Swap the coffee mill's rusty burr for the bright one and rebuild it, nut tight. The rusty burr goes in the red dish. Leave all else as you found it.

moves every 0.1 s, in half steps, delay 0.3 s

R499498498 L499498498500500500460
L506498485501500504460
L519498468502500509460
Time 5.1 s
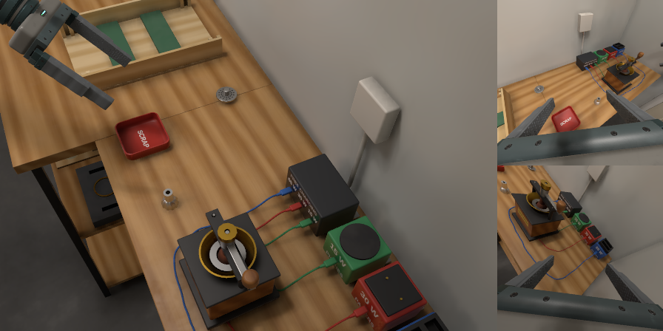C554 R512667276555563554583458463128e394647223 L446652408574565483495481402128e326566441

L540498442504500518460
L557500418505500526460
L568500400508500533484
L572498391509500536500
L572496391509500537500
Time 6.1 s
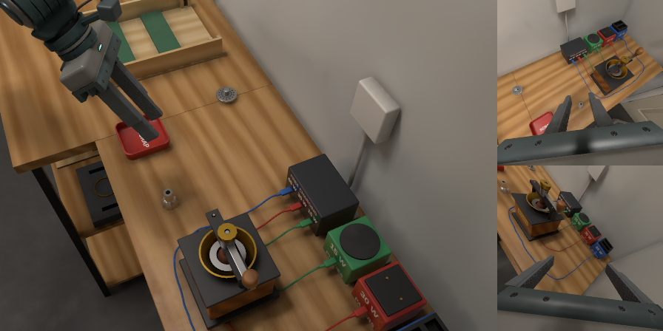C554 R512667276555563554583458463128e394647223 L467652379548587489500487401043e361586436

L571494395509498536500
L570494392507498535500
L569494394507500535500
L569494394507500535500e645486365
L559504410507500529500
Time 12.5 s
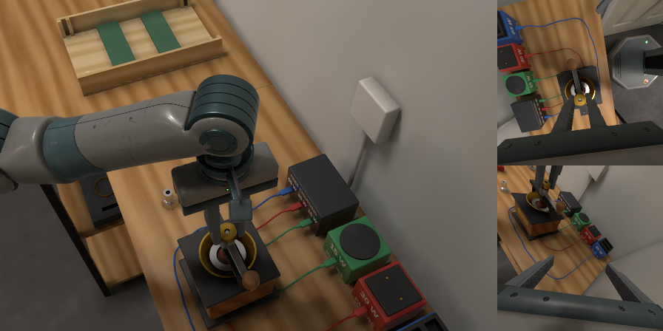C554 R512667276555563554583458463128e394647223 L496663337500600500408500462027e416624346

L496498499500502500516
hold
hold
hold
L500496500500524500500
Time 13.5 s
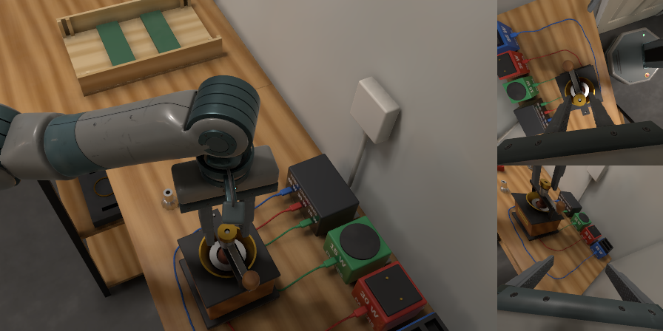C554 R512667276555563554583458463128e394647223 L496663336500600501402500481043e416624348

L496498499498628501500
L498496499499628502500
L496498499498626499500
L498498501498626499500
L498498501498628499500e516460556
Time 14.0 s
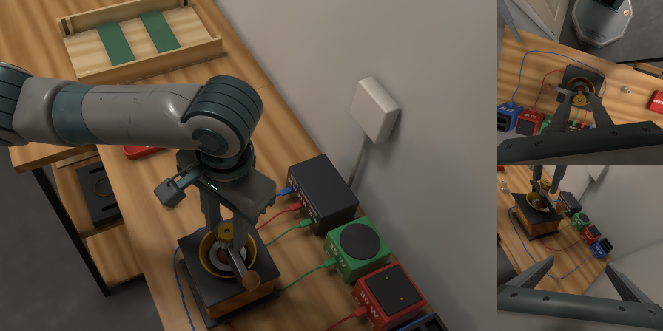C554 R512667276555563554583458463128e394647223 L496663336500600501428499569043e418619362

L498498501500628500500
L498498499500628500500
L498498499499626502500
L498498499499628502500
L498498501499628502500
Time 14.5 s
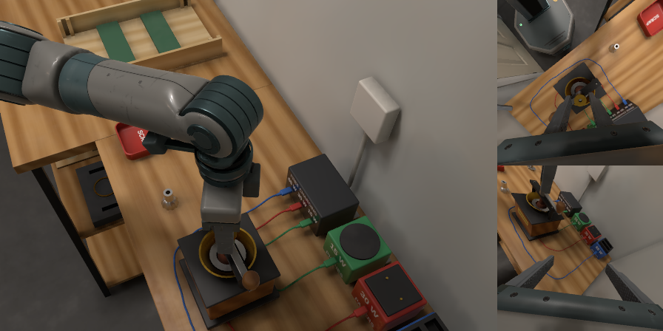C554 R512667276555563554583458463128e394647223 L496663336500600500506499600043e421612374

L498498501498628499500
L498496501498626499500
L496496499498628499500
L498496499500628500500
L498498499500628500500
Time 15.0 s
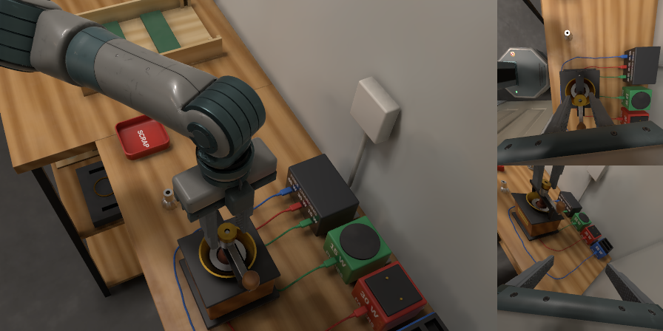C554 R512667276555563554583458463128e394647223 L496663337500600500590500544043e425603382

L498498499500628500500
L498498499500628500500
L498498499500628500500
L496498499500610500500
L498498501500578500500
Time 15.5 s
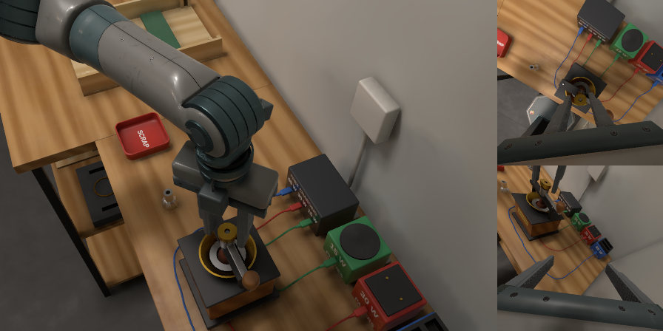C554 R512667276555563554583458463128e394647223 L496663336500600500587500451043e428595388

L496498499500542500500
L498496499500518500500
hold
L498498499
L498498499498500499460
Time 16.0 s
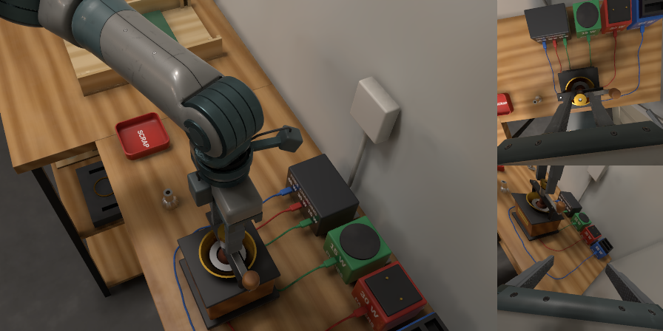C554 R512667276555563554583458463128e394647223 L496663336500600501541501409043e430590390

L498498499498500499460
L498498501500500500472
hold
L498498501500484500500
L498498501500458500500
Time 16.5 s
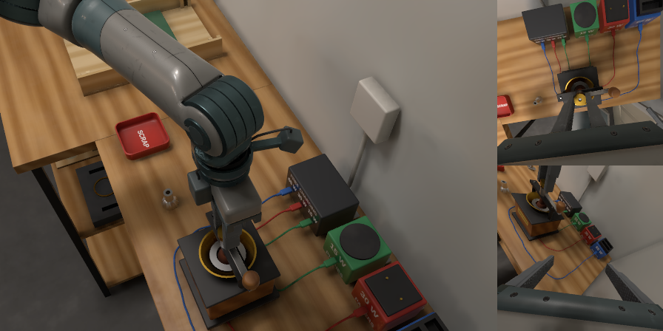C554 R512667276555563554583458463128e394647223 L496663336500600500539500408027e430589390

L498498501500424500500
L498498501500394500500
L498498501500374500500
L498498501500366500500
L498498501500362500500
L496498501500362500500
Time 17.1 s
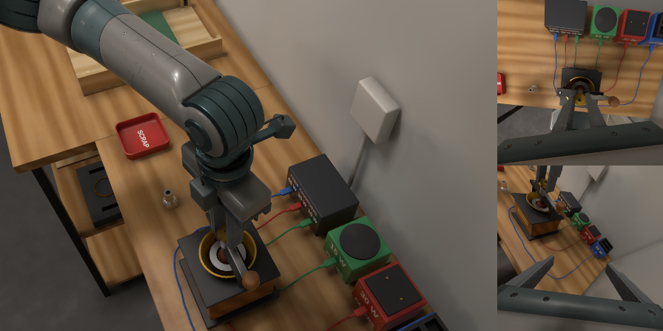C554 R512667276555563554583458463128e394647223 L496663336500600500570500429027e429592389

L496498501500362500500
L496498501500362500500
L496498501500362500500
L496498501500362500500
L496498501500362500500e486536465
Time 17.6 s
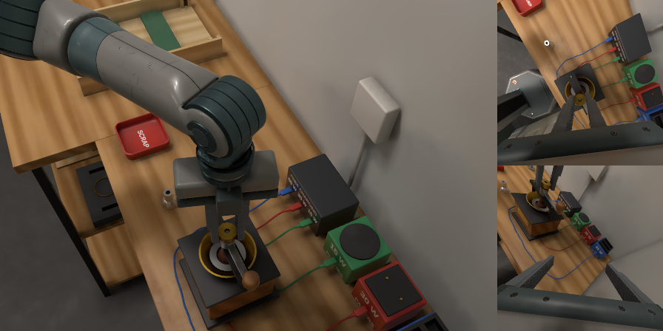C554 R512667276555563554583458463128e394647223 L496663336500600500597500523027e426601384

L494498500500362500500
L494498500500362500500
L494498500500362500500
L494498500500364500500
L494498500500364500500
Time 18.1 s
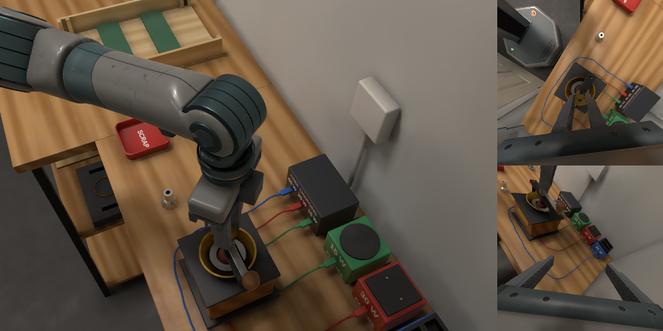C554 R512667276555563554583458463128e394647223 L496663336500600500529500596027e422609377

L494498498500362500500
L494498498500362500500
L494498498500362500500e492526436
L494498498500362500500
L494498498500362500500
